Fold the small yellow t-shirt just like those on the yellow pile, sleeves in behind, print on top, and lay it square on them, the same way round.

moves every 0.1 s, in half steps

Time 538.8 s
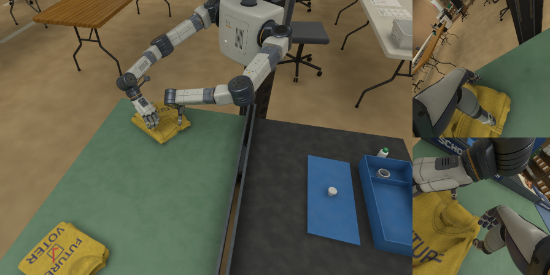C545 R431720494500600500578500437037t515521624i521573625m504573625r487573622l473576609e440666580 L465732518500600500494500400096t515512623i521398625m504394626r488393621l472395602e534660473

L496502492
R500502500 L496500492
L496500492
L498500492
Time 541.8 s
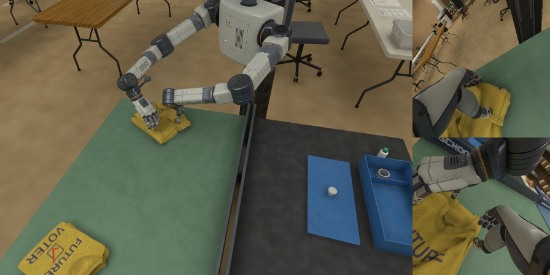C545 R431721494499600501578502437033t515524624i521572625m504572625r487573622l473575609e440666580 L463730515500600500495500400071t515495625i521409626m504407626r488409621l473406607e533658473

R502500498502500504500 L500480504500496500500t500487500i500510500m500512500r500513500l500515502
R502500500502500504500 L500478504500496500500t500489500i500510500m500512500r500512500l500514501
R502500498502500504500 L500476506500494500500t500491500i500511500m500512500r500512500l500511500
R502500498502500504500 L500476504500494500500t500496500r500503500
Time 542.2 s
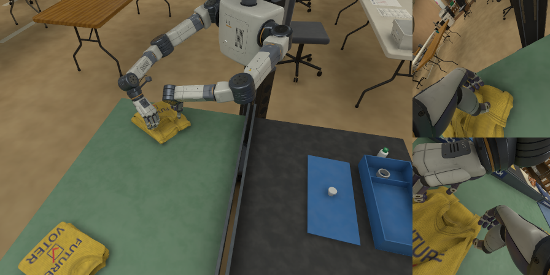C545 R431721493496600503578505437036t515521624i521572625m504572625r487573622l473575609e440665580 L463725517500600500499500400040t515480625i521425626m504425626r488427621l472423610e534656472

R504500498504500506500 L502480504500492500500t501486497i500509498m500505499r500503500l500504500
R502502498504500508500 L502486500504488500500t500497500i500505500m500505500r500503500
R502502498504500508500 L502488498510482502500t500493498i500506499m500503499r500508500l500507500
R504502498504500506500 L504492496514478504500t501483495i499512498m500507498r500507500l500507500
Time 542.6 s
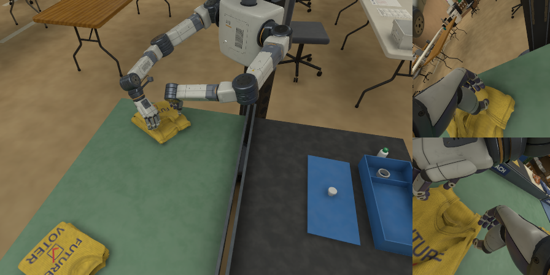C545 R431721493491599505578510438036t515521624i521572625m504572625r487573622l473575609e440665579 L464722517499600503506503400028t516474624i521431625m504430625r488430621l472427610e537655470

R504500496504500506500 L506494496516474504500t499502500i500499500m500501500r499500500l500501500e544508477
R504502496506500508500 L510494496518472506500t499507502i500496501r500497500
R504502498506500510500 L510494496520470506500
R506500498506500510500 L512494496520470506500
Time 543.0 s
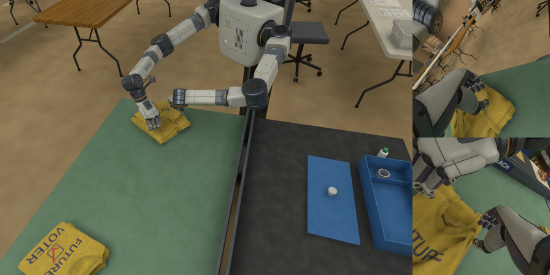C545 R432721493485598509577518438036t515521624i521572625m504572625r487573622l473575609e441664578 L465720516493598516528517406029t515475624i521431625m504431625r488430621l472429610e547658465

R506500496504500508500 L512498494520470504500
R504502496504500508500 L510498494520470504500
R504502496504500508500 L510500496518470506500
R502502498506500508500 L508502496516472508500e552516489
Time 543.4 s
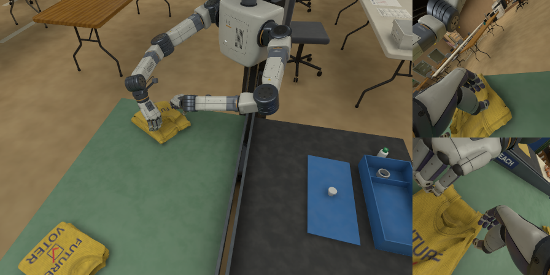C545 R432722492480597512575523439036t515521624i521572625m504572625r487573622l473575609e441663577 L467720516486596526544529415030t515476624i521431625m504431625r488430621l472429610e558663463

R504502498506500508500 L508504496516474512500e550520493
R504502498504500508500 L506506498516476512500
R504500498504498508500 L506508498514478512500
R504500498504498506500 L504508498512480510500
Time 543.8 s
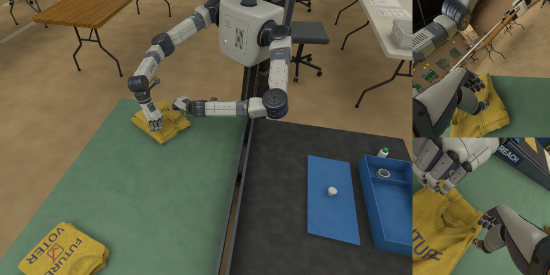C545 R433722492474595515574530440036t515521624i521572625m504572625r487573622l473575609e442662575 L468721515474591532555541428030t515476624i521431625m504431625r488430621l472429610e567667462

R502502498504500506500 L504510498510482510500
R502502498504500506500 L504510500510484510500
L504508498510484508500
R502500498502500504500 L502508498508486506500
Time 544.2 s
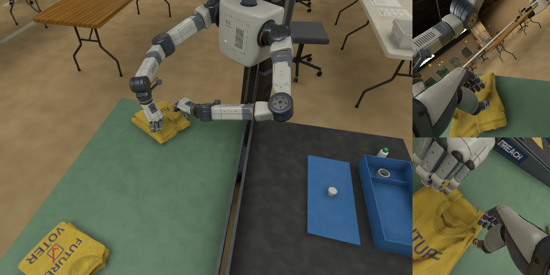C545 R433722492471594518573534441036t515521624i521572625m504572625r487573622l473575609e443661574 L468722515463586535561551439030t515476624i521431625m504431625r488430621l472429610e574673463

R502500498502500504500 L502508498506488506500
R502500498502500504500 L502508500506490506500
L502506500506492506500
R502502500502500502500 L502506500506492504500
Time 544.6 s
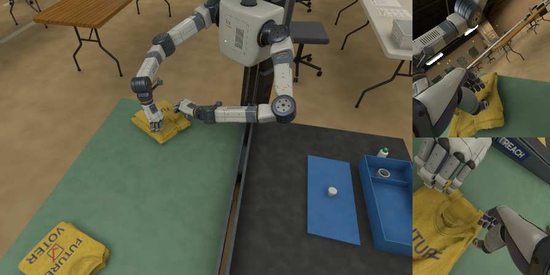C545 R433722491468593519572536441036t515521624i521572625m504572625r487573622l473575609e443661573 L468724515457583536563556446030t515476624i521431625m504431625r488430621l472429610e578677465

R502502500502500502500 L500504500504492504500
L500504500
hold
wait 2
R500502500 L500502500
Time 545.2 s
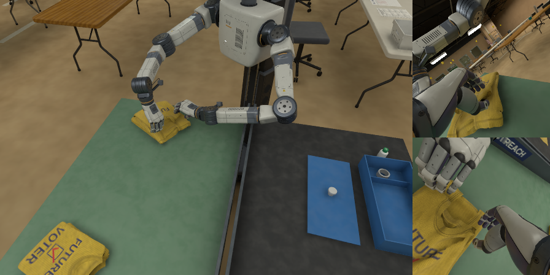C545 R434722491468593520572537442036t515521624i521572625m504572625r487573622l473575609e444661572 L468724515455582536564557448030t515476624i521431625m504431625r488430621l472429610e580679466

R500504500 L498504502
R500508500 L496506504
R500510500 L496508506
R500510500 L496510506
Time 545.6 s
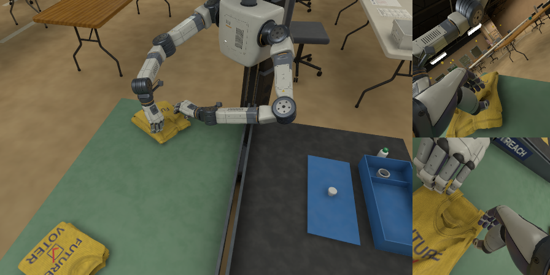C545 R434723491468593520572537442036t515521624i521572625m504572625r487573622l473575609e444661572 L468725515455582536564557448030t515476624i521431625m504431625r488430621l472429610e579680466

R500510500 L494512506
R500512500 L492510508
R498514500 L490510510
R498512502 L488508510e484500500
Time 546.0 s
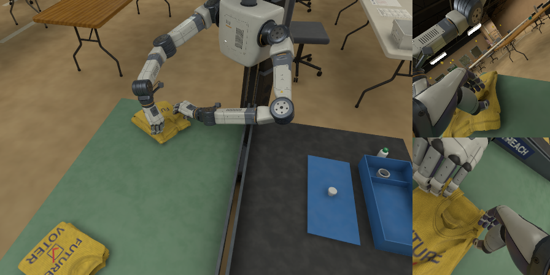C545 R434726491468593520572537442036t515521624i521572625m504572625r487573622l473575609e445663572 L466727517455582536564557448030t515476624i521431625m504431625r488430621l472429610e578681467

R500512502 L488504512
R498510504 L486500510
R496508504 L488502512
R492506506 L488502510
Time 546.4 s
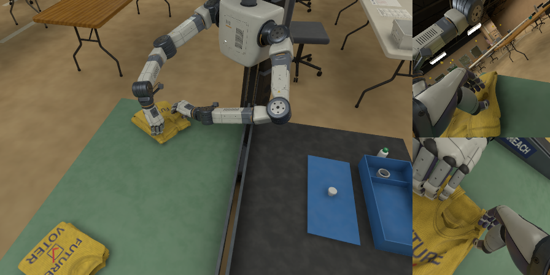C545 R433728492468593520572537442036t515521624i521572625m504572625r487573622l473575609e445664572 L463728519455582536564557448030t515476624i521431625m504431625r488430621l472429610e574681468

R492504508 L488500510
R490502508 L488500508
R492502506 L490500506
R494502504 L492500504
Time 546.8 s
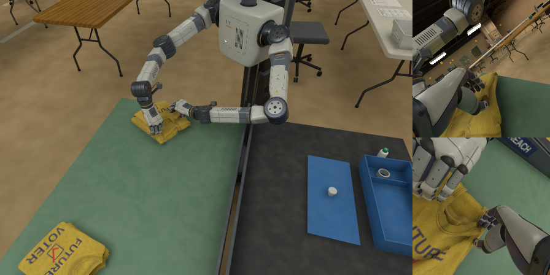C545 R431729493468593520572537442036t515521624i521572625m504572625r487573622l473575609e444664574 L461728521455582536564557448030t515476624i521431625m504431625r488430621l472429610e572682468

L494500504
R498500502
hold
hold
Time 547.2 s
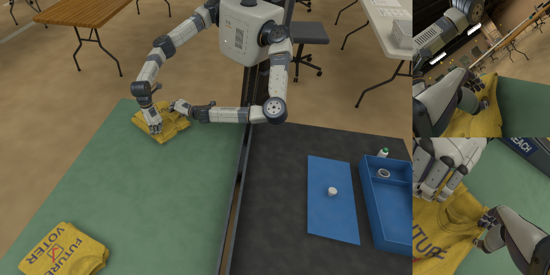C545 R431729494468593520572537442036t515521624i521572625m504572625r487573622l473575609e444664574 L460728522455582536564557448030t515476624i521431625m504431625r488430621l472429610e571682468

hold
Rt500505500i500495500m500495500r500494500l500496500 Lt500494500i500505500m500505500r500505500l500505500
hold
Rt500505500i500495500m500495500r500494500l500496500 Lt500494500i500506500m500505500l500505500
Rt500505500i500495500m500495500r500494499l500495500 Lt500495500i500506500m500505500r500505500l500506500
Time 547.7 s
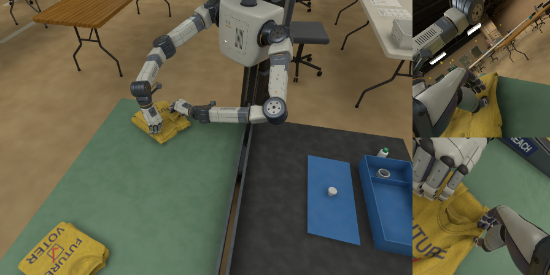C545 R431729494468593520572537442026t515526624i521567625m504568625r487567622l472571609e444664574 L460728522455582536564557448019t515470625i521436626m504436625r488435621l472433610e571682468

Rt500504500i500495500m500495500r500494500l500495500 Lt500496500i500506500m500505500r500505500l500506500
Rt500504500i500495500m500494500r500494500l500495500 Lt500495500i500506500m500505500r500505500l500506500
Rt500504500i500495500m500494500r500495500l500495500 Lt500495500i500506500m500505500r500505500l500506500
Rt500504500i500495500m500494500r500494500l500494500 Lt500495500i500506500m500505500r500505500l500506500
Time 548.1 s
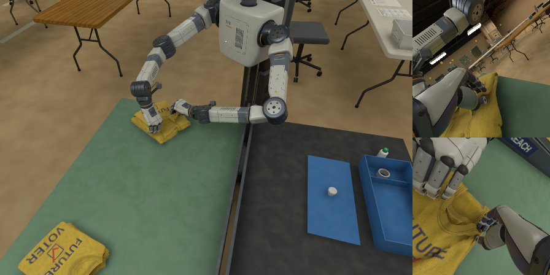C545 R431729494468593520572537442015t515531625i521562625m504561626r487560622l472565609e444664574 L460728522455582536564557448008t515465625i521443626m504442625r488441622l472441610e571682468

Rt500505500i500495500m500494500r500494500l500494500 Lt500495500i500506500m500505500r500505500l501507499
Rt500505500i500495500m500494500r500494500l500494500 Lt500495500i500507499m500505500r500505500l501507499
Rt500505500i500494500m500494500r500494500l500494500 Lt500494499i500508498m500506499r500505500l501506500
Rt500505500i500494500m500494500r500494500l500494500 Lt500492499m500506499r500505500l500504500
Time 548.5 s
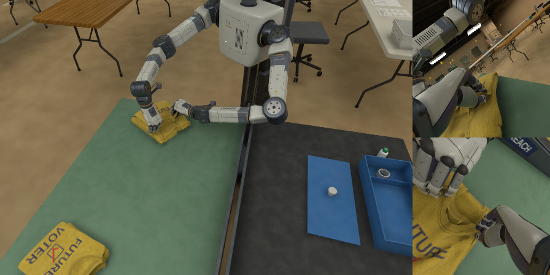C545 R431729494468593520572537442002t515537625i521555626m504553626r487552622l472556610e444664574 L460728522455582536564557448001t514463626i522448626m504447626r488448622l473450609e571682468

Rt500505500i500494500m500494500r500494500l500494500 Lt500495499m500506499r500505500
Rt500506499i500493498m500494499l501494500 Lt501488496i499507497m501503498r500505500
Rt500508499i500493498 Lt503471488i498515494m501507496
Rt500512497i499493498m500496498 Lt506458478i497523489m501511494
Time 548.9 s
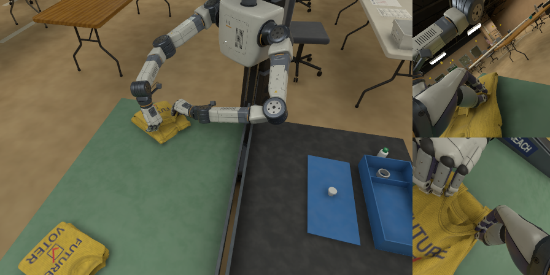C545 R431729494468593520572537442000t515537626i522552626m504549627r487547622l473550610e444664574 L460728522455582536564557448000t514462625i523449626m504449626r488453622l472451609e571682468

Rt502528488i498485494m501492495 Lt507455474i496525487m501512493
Rt505541478i497476489m501487493 Li495525487m502512493
Rt505544474i497474487m502487493l500499500 Li496526487
hold
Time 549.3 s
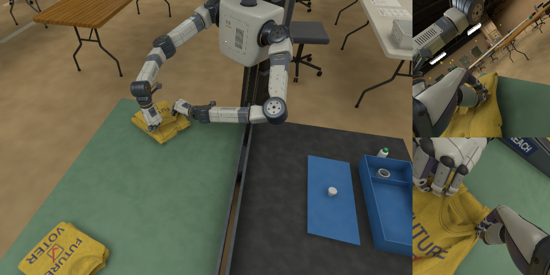C545 R431729494468593520572537442000t515541625i522553627m505542622r487547622l473549610e444664574 L460728522455582536564557448000t515460625i523448626m508448626r488453622l472451609e571682468

Li495526487
Rt507540476m501495497 L500502500
Ri497472486
hold
hold
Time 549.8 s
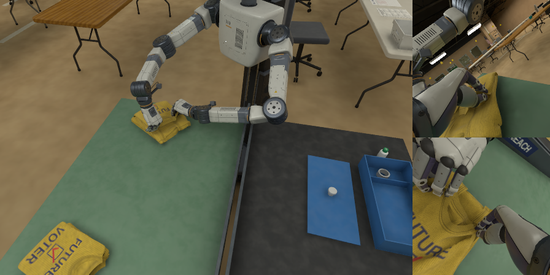C545 R431729494468593520572537442000t515543624i522554627m504541622r487547622l473549610e444664574 L460729522455582536564557448000t515461625i523449626m508448626r488453622l472451609e571682468

R500502500
hold
hold
L502500498
hold
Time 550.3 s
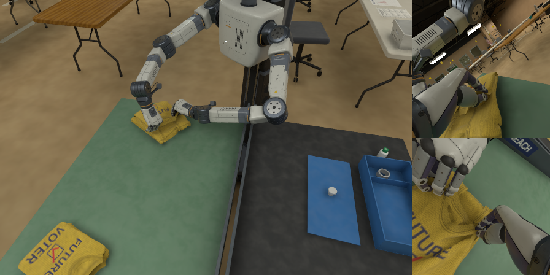C545 R431729494468593520572537442000t515543624i522554627m504541622r487547622l473549610e444664574 L461729522455582536564557448000t515461625i523449626m508448626r488453622l472451609e571682468

hold
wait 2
R500498498
R500494498500500502500e496486498 L500496502
R502490498e496488498 L500494502
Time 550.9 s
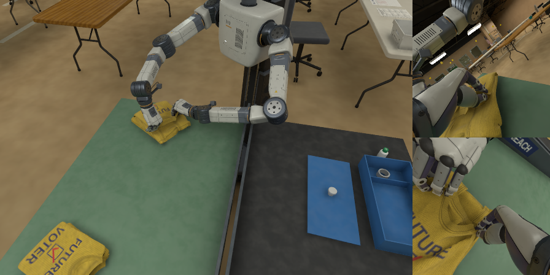C545 R431728494467592520572538442000t515543624i522554627m504541622r487547622l473549610e443663574 L461728522455582536564557448000t515461625i523449626m508448626r488453622l472451609e571682468

R502488498500500504500 L500492500
R502488498502500504500 L500490500
R502486496502498504500 L502488500
R504482494502498504500 L502486500
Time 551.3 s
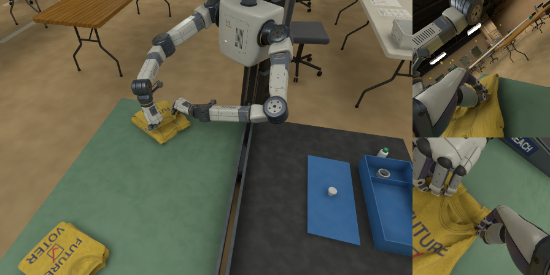C545 R431726493464591520571541443000t515543624i522554627m504541622r487547622l473549610e443662573 L461726522455582536564557448000t515461625i523449626m508448626r488453622l472451609e571680468

R506480492502498506500 L502484502
R508480492500500508500 L502482502
R510482490500500508500 L504482500
R510484490502498506500 L506482498
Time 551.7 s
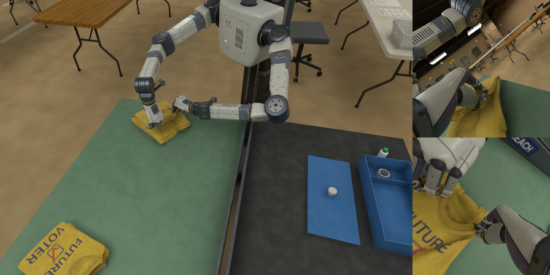C545 R433722491460589521569544443000t515543624i522554627m504541622r487547622l473549610e443660572 L461722522455582536564557448000t515461625i523449626m508448626r488453622l472451609e572678466

R514484486502498506500 L506484498
R514486486500498506500 L508486498
R514488488500498506500 L510486498
R514490488500498504500 L510488498
